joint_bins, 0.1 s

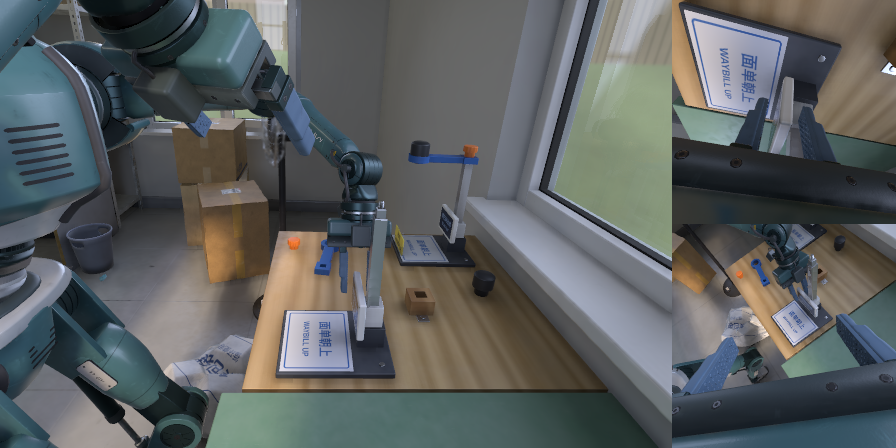R joints 69 55 -29 126 -76 84 7, 379 -132 409, 30 68 -67, 90 -43 -3, 110. L joints 93 27 -113 81 -70 55 136, 523 79 101, 0 -31 -95, 100 0 0, 35. Torso joints 380. Base. Camera 446 -510 478, 5 92 -40, 100 -4 4

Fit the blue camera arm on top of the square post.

128 128 128 128 128 128 128 255 129 134 128 130 129 130 124 82 128 128 128 128
